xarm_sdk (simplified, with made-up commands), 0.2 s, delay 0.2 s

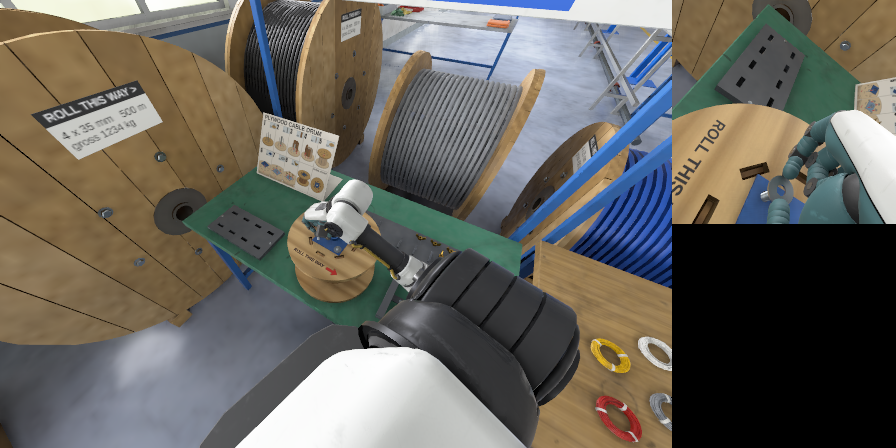R 394 -282 986, 0 0 -100, 96 26 0, 9, tips 18 29 107, 18 63 108, 6 44 65, -10 42 58, -22 41 53. Base. Head -41 51. Camera 48 -53 1546, 47 -41 -78, -66 -76 0
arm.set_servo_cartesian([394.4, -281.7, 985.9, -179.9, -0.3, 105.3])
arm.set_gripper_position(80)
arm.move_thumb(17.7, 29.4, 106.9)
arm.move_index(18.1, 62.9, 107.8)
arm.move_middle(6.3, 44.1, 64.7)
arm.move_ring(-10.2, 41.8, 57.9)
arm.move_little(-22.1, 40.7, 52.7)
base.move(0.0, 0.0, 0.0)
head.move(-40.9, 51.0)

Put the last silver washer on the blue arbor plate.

arm.set_servo_cartesian([394.4, -282.9, 982.4, -179.8, -0.3, 105.4])
arm.set_gripper_position(0)
arm.move_thumb(17.6, 32.6, 105.3)
arm.move_index(18.6, 58.9, 105.9)
arm.move_middle(6.3, 44.1, 64.5)
arm.move_ring(-10.3, 42.0, 58.2)
arm.move_little(-21.6, 40.6, 52.8)
base.move(0.2, 0.0, 0.0)
